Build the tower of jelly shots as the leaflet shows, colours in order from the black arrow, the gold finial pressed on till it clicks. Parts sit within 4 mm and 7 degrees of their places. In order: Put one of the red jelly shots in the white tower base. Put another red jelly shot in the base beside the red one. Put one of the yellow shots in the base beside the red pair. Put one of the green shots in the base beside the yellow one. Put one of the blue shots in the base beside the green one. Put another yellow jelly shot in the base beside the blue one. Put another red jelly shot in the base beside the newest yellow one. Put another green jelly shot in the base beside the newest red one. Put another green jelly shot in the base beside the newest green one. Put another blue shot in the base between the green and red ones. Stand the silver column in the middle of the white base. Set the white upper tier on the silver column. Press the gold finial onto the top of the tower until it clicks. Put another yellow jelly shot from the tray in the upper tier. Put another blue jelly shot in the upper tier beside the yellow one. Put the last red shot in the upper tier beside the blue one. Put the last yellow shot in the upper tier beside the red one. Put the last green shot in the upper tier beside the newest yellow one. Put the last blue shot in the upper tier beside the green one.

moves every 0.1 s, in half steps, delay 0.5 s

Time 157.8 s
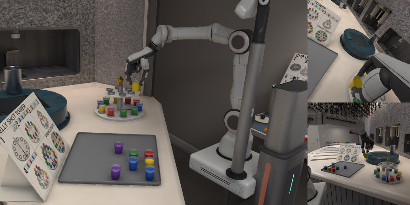C519 R483611668500600499401500514019t522540676i522596678m509564589r486561579l469559572e598544607

R479500603503518502500
R478504605503518502500
R477510604502518501500
R479522593502516501500
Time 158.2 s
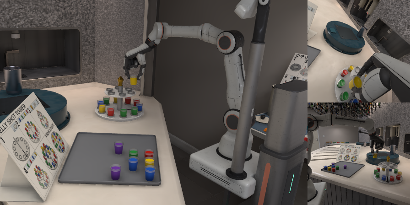C519 R478610692500600499404500528019t522540676i522596678m509564589r486561579l469559572e587548618

R483534575503512502500
R490542546503508502500
R497546519
R501534506
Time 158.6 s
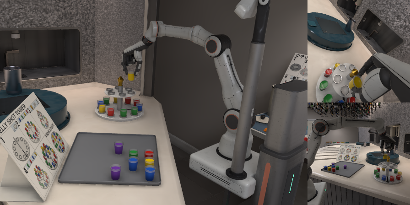C519 R473611715500600499409501541019t522540676i522596678m509564589r486561579l469559572e576556632

R502516501
R501504498
hold
hold
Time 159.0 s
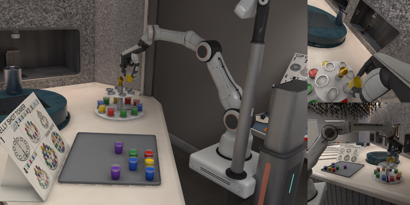C519 R470620726500600499411501547019t522540676i522596678m509564589r486561579l469559572e572562639

hold
hold
hold
hold
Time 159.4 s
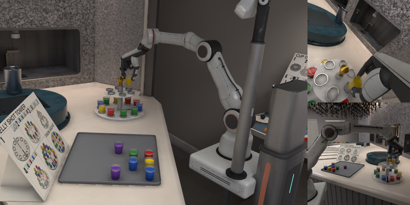C519 R470622726500600500412500547019t522540676i522596678m509564589r486561579l469559572e572562639

R504496498
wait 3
R504512498
R504524498
R504530498
R503526499
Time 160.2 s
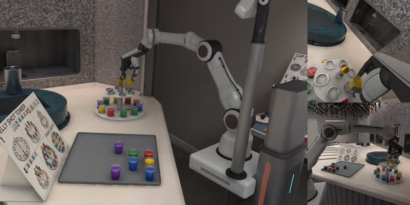C519 R470622726500600500412500547019t522540676i522596678m509564589r486561579l469559572e572561639

R503522499
R503516499t502509498i501490498
R502508497t501503499i500497499
R502504497t500499500i500501500
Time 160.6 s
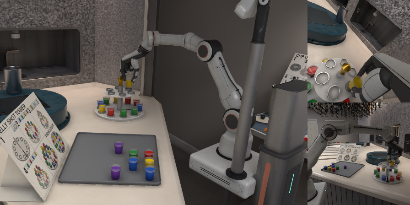C519 R470627725500600500412500547019t522540676i522596678m509564589r486561579l469559572e572561639

Rt499499500i500501500
R502496501t499499500i500502500
R502492501t500498500i501502500
R503486499t500493500i500506500m500499502r500499502l500499502
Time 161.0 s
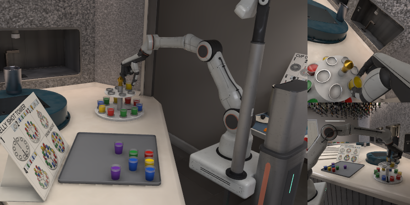C519 R470631725500600500412500547020t522539677i522596678m509564589r486561579l469559572e572561639

R504466498i500504500m500499508l500500504
R502442497i499502500m500497511r500497508l500499505
R503420492m500498510r500498505l501497508
R503414481500496500500m499500507r500498509
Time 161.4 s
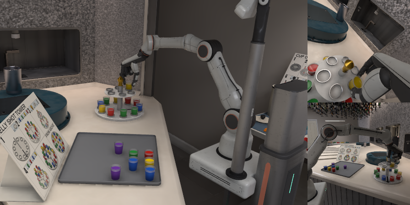C519 R470631725500600500412500547023t522537677i522599678m509564589r486561579l469559572e572561639

R509428453500490500500m500500503r500499507l501499503
R511454427500486500500m500501503l501500503
R511482408500482500500i500499500r500500503
R512504396498480499500
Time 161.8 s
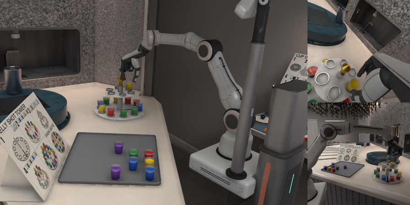C519 R470619725499600500412499547030t521531677i521603678m509561600r486558586l469557579e573561638

R515516395498480499500
R514520393498478499500
R514524393498476499500
R513526394498476499500
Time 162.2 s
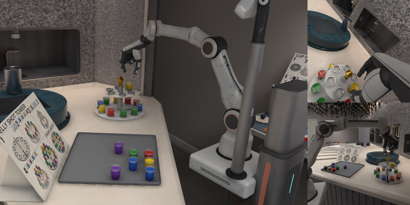C519 R472609710499600501407498537030t521531677i521603678m509562605r486557593l470556584e578554629

R513526397498478499500
R515526395497476498500
R516528394496474500500
R515528395497474501500
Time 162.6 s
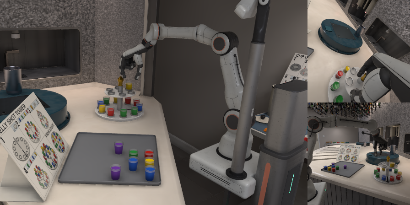C519 R475613687499600501402499522030t521531677i521602678m509562605r486557594l470556584e587547617

R513528397498474499500
R513528394497474498500
R513528394496474500500
R513526397497474501500
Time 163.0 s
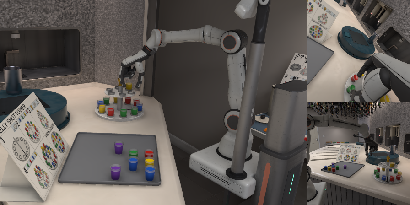C519 R477620664499600501400499504030t521531677i521602678m509562605r486557594l470556584e595544608

R513526397498474499500
R515528395498474499500
R513528397497474501500
R513528397496474500500
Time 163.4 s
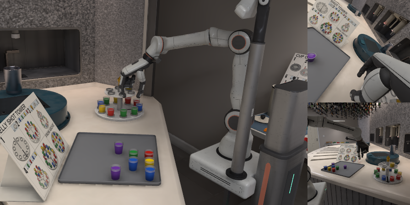C519 R480626641499600501401499484030t521531677i521602678m509562605r486557594l470556584e601543603

R513528394496476500500
R513528394497478501500
R513526397497478501500
R513528397497478501500
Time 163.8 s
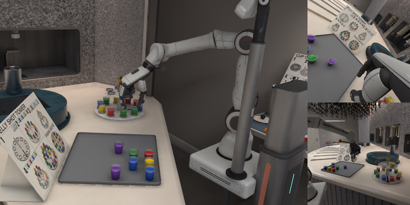C519 R482632618499600502406500465030t521531677i521602678m509562605r486557594l470556584e606543600

R512528399497480501500
R513528397497482501500
R513528397497482501500
R513528397496482500500
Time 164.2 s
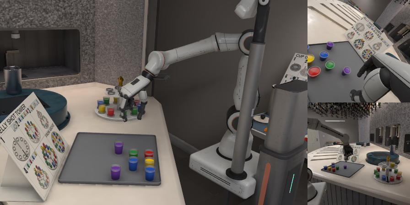C519 R485638595499600501414500449030t521531677i521602678m509562605r486557594l470556584e608543599

R511528400496484500500
R510528407497486501500
R509526423497488501500
R507524445496490502500
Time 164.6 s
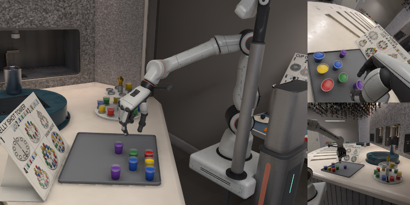C519 R488645572499600501423500437030t521531677i521602678m509562605r486557594l470556584e606543598

R505518470
R504512490
hold
hold
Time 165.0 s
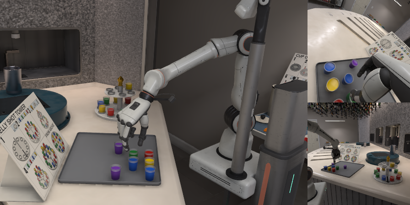C519 R490651552500600501430501428030t521531677i521602678m509562605r486557594l470556584e601543597

hold
hold
hold
R500500504
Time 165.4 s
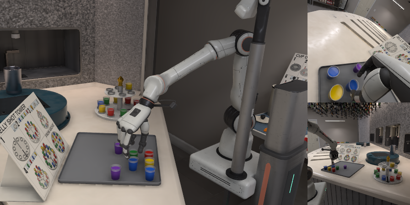C519 R490654547499600500432500427030t521531677i521602678m509562605r486557594l470556584e599543596

hold
hold
hold
R502512501
R502526501
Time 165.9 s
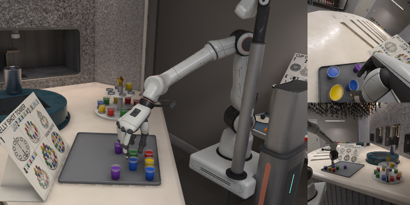C519 R490654547499600500432499427030t521531677i521602678m509562605r486557594l470556584e599543596

R502532501
R502528501500500500500t500503500i500496500
R502520501t500505500i500494500
R502512501t500505500i500494500
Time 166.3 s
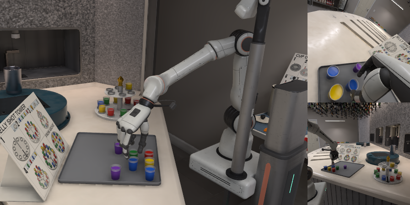C519 R490655548499600500432499427030t521531677i521602678m509562605r486557594l470556584e598543596

R502506501t500504500i500494500
Rt500504500i500494500
Rt500504500i500499500
Rt500503499i500495498r500500499
